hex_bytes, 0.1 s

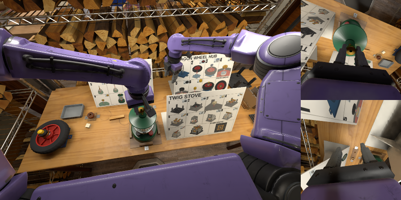R 119 492 486, 0 100 0, 53 0 -85, 58. L -39 428 229, -1 100 0, -96 -1 -27, 29. Base. Camera 714, 0 84 55, 100 0 0

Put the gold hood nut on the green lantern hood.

8008008008008008006267FD803841800800800CBF800800800
